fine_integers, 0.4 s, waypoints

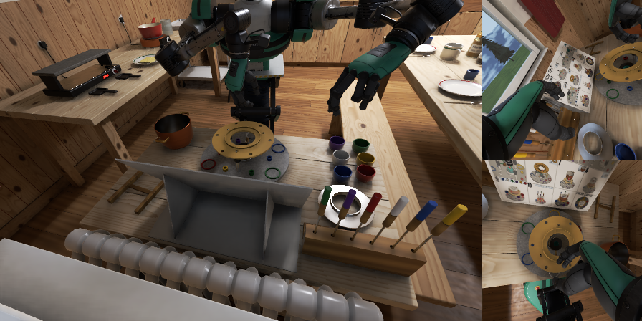R 488 13 935, -41 41 -81, 57 -58 -58, 28, tips 15 26 124, 24 69 125, 6 68 125, -10 40 66, -22 39 59. L 686 248 1004, 10 -11 -99, -44 89 -14, 70, tips 15 -4 125, 24 -89 125, 6 -89 125, -10 -40 66, -22 -39 60. Base. Camera 1156 61 1261, -73 -12 -67, -9 99 -7
48812,1292,93527,-23623,-9621,3117,2789,1502,2555,12447,2359,6866,12541,611,6823,12501,-981,4012,6611,-2162,3922,5940,68630,24782,100357,-7045,29794,-2013,7017,1510,-398,12452,2405,-8881,12549,636,-8950,12528,-993,-4040,6582,-2174,-3876,5953,0,0,0

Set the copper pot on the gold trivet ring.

48826,1275,93552,-23628,-9620,3117,2810,1526,2654,12393,2360,6851,12538,635,6826,12541,-985,4010,6589,-2140,3906,5908,68361,25290,99824,-7959,29886,-2512,7027,1517,-349,12453,2403,-8896,12548,633,-8965,12530,-998,-4042,6583,-2154,-3869,5954,-4,0,0
